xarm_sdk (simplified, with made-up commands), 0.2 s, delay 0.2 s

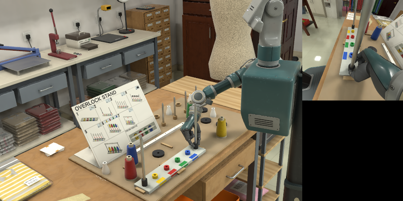R 379 -151 51, -41 23 -88, 50 87 0, 7, tips 11 32 123, 16 63 124, 7 44 63, -10 41 57, -21 41 51. Base. Camera -174 1250 941, 44 -80 -40, -89 -46 -6
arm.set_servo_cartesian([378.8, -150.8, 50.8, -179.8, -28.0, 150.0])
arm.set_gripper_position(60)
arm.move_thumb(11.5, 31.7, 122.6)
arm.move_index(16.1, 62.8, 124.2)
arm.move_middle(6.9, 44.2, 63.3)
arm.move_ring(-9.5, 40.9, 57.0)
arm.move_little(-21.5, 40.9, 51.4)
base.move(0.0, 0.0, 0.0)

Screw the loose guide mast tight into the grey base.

arm.set_servo_cartesian([380.1, -150.5, 50.2, -179.8, -27.7, 147.0])
arm.set_gripper_position(0)
arm.move_thumb(21.7, 74.2, 98.4)
arm.move_index(24.9, 21.9, 98.9)
arm.move_middle(6.9, 45.2, 62.2)
arm.move_ring(-10.2, 43.6, 55.4)
arm.move_little(-21.2, 40.9, 51.0)
base.move(0.1, 0.1, 0.0)
